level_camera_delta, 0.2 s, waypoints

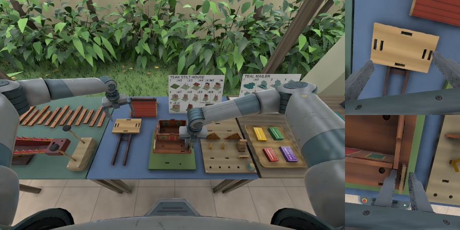R 100 667 325, 0 100 1, 100 0 -1, 26. L -330 649 526, 0 100 0, 94 0 34, 128. Base. Head 0 50. Camera 1550, 0 77 64, 100 0 0

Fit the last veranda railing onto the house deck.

R499492500500500500500 L500500500 B500500500
